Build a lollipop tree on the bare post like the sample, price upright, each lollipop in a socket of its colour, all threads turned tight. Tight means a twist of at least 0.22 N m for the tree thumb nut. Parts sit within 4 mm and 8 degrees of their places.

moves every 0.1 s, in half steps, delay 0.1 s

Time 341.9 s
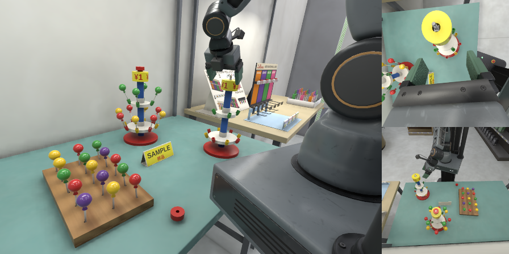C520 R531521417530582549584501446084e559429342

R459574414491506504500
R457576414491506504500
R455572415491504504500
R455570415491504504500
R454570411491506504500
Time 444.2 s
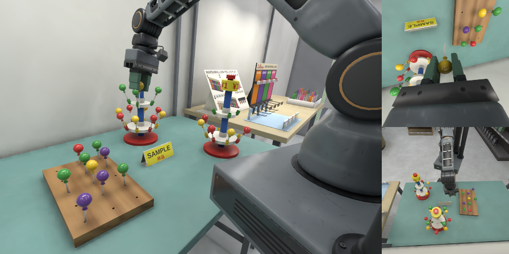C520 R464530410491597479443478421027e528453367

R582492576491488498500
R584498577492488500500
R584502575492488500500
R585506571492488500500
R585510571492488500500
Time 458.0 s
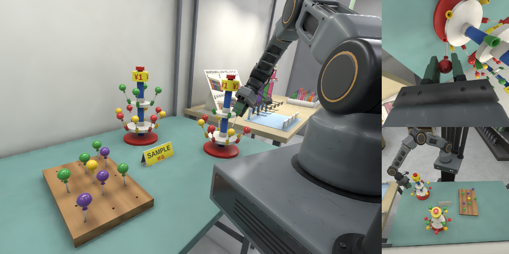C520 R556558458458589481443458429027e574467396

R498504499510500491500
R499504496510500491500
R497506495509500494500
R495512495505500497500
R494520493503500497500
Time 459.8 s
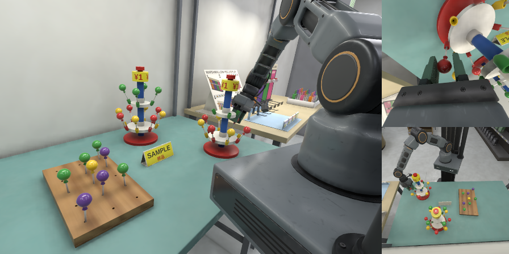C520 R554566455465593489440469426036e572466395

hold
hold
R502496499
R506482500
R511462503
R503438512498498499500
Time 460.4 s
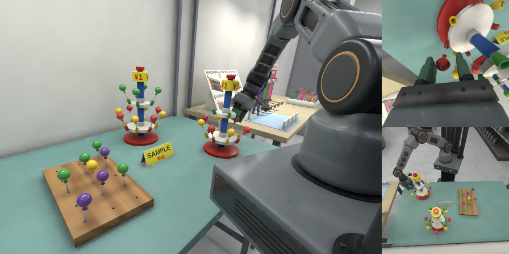C520 R554563456465593489440469426044e572465395

R488420518496496499500
R461416518493494496500
R439416518490494492500
R423426514489496490500
R415434508493498487500
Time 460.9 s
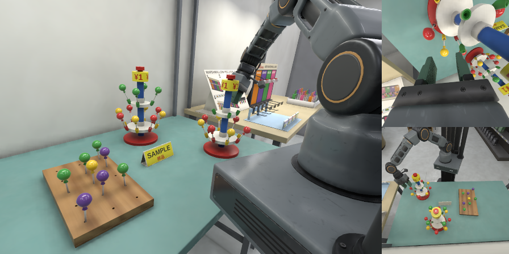C520 R544541460470594482442467426044e566461392

R408446495494500485500
R405456484496500485500
R403470468496502485500
R405482453498502486500
R411496439501502487500
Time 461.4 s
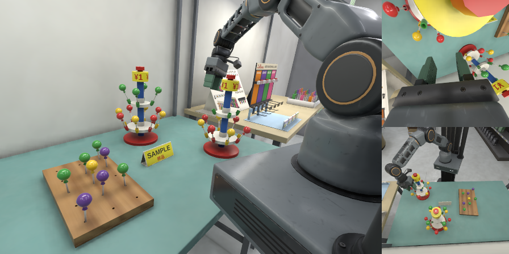C520 R520531454484596478437473427044e553459388

R418508431501502487500
R424514423501502489500
R429520418501500489500
R432524415502498491500
R436528415502498493500
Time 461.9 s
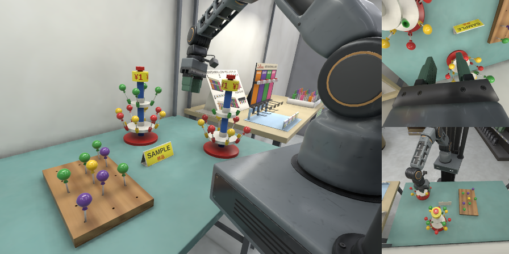C520 R502534436493598480434480427044e545453380

R438530415504498493500
R440532414505496495500
R438532413505496495500
R441532416505496497500
R440534414505496497500
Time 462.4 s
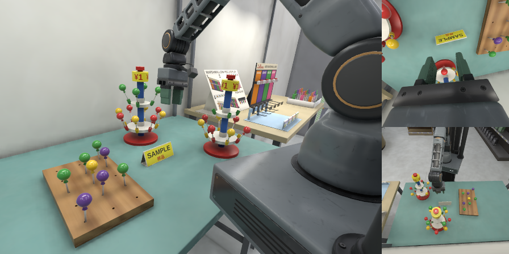C520 R486543414499599484435488425044e536449369

R440534414505496497500
R438534415506494498500
R436532415506494498500
R435532418506496500500
R435532420506498500500
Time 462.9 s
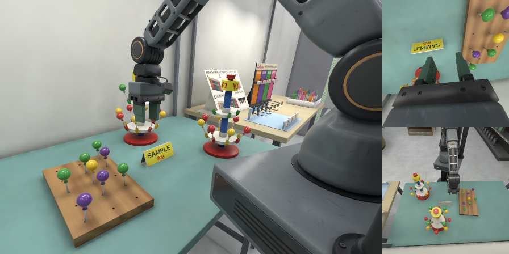C520 R470551392502599490439494421044e526450360

R431532421506500500500
R427532420507500502500
R426530422507502502500
R430528430507504502500
R437528442505504503500
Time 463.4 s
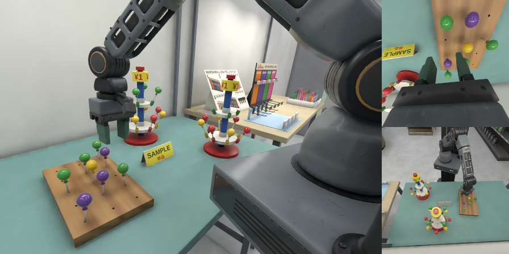C520 R450560370501600498438499422044e512458349

R447530456505506503500
R466526474
R482522486
R492512494501502502500
hold
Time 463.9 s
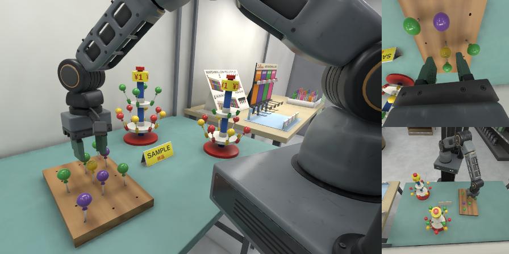C520 R442566363500600500436500423044e507464346

hold
hold
R501510504495500495500
R501522504490500492500
R501536502488500493500
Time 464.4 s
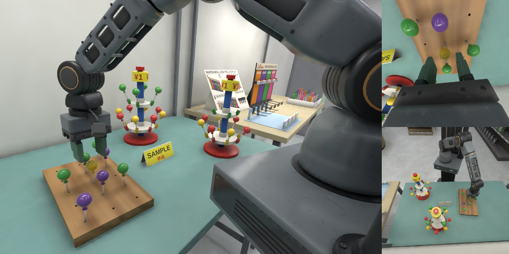C520 R442569363503600497435499424044e505467347

R502542499490500494500
R503540497495498495500
R501530498
R502516499500500500500
hold
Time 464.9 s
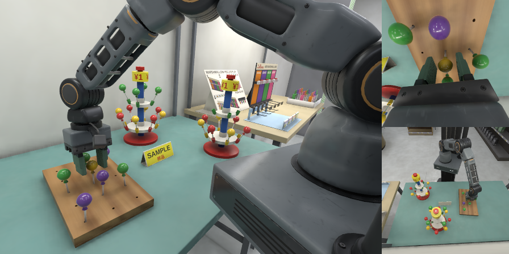C520 R442577363506600492436498423044e503474348

hold
hold
R500500500500500500478
hold
hold
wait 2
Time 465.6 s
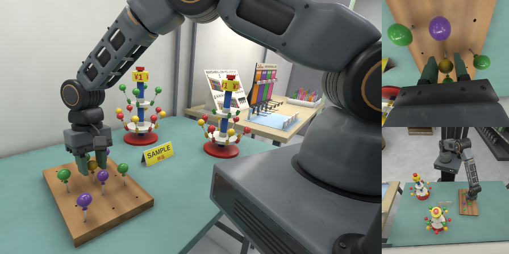C520 R442577363506600492435498424028e503474348

hold
R500496500
R499480502
R502460506
R523448523501500502500
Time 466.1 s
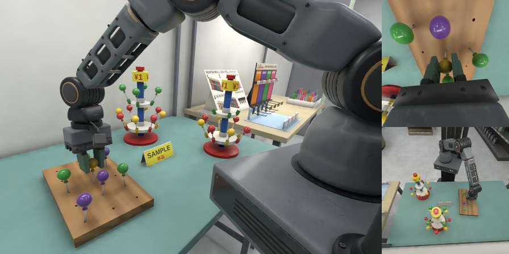C520 R442575363506600492435498424027e503473348

R550450541501500504500
R576462554502498506500
R591476556502496508500
R599482554502496508500
R602482550500496508500
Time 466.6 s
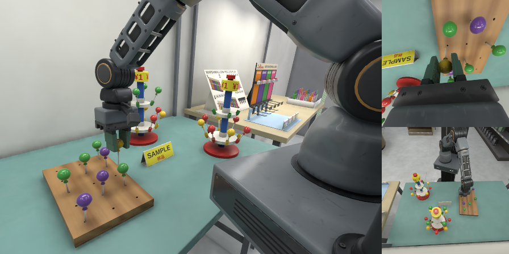C520 R459565375500600493437495423027e513459352

R602478543501494510500
R604474541501494510500
R603468539503496510500
R602466535503496512500
R602462533503496512500
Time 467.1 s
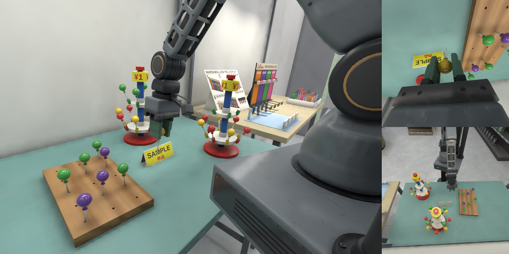C520 R488557386490599494442489420027e535442356

R602458533503496512500
R598456534505496511500
R598454536506498513500
R597454538506500513500
R598454540506500513500
